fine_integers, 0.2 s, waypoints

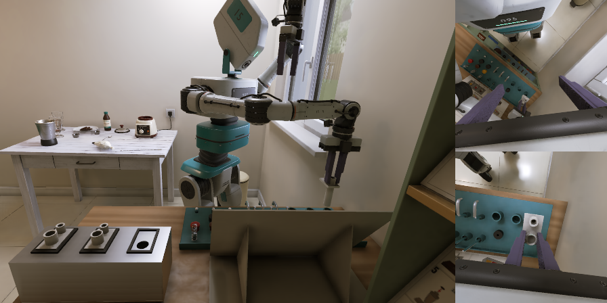R 592 -61 178, 0 0 -100, 76 65 0, 25. L 320 41 546, 0 0 -100, 0 100 0, 128. Base. Camera 720 -933 539, -54 78 -33, 81 59 5
59181,-6150,17837,13184,28478,-11,2481,31967,4102,54598,3,-31408,-2,12800,0,0,0

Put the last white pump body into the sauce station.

57152,-10421,19837,13229,28547,-23,0,31972,4003,54566,16,-31409,-3,12800,-26,-1,-6
